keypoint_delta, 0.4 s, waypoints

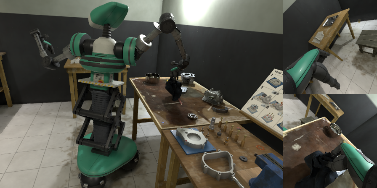R 286 450 1365, -1 100 1, -39 -1 92, 1, tips 16 36 125, 22 52 126, 4 52 126, -13 47 121, -28 49 109. L -847 354 1665, 0 100 0, -27 0 -96, 96, tips 15 12 123, 21 -106 124, 4 -106 125, -13 -107 122, -28 -104 102. Base. Camera 581, 2 39 92, 100 -6 0

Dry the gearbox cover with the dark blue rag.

R563483580503500506500500494t505543477i496475487m501487493r500500500l500500500 L500500500 B500500500
